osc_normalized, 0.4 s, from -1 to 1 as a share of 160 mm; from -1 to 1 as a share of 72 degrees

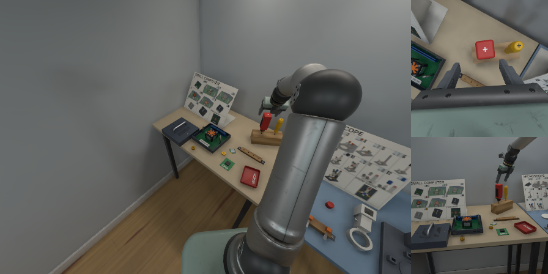R 628 -248 259, 41 -10 -91, -23 -97 0, 76. Head -5 46. Camera 12 143 740, 69 -6 -72, -8 -100 0

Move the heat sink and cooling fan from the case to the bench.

[0.106, 0.448, -0.199, 0.027, 0.084, -0.118, -0.38, 0.000, 0.000]
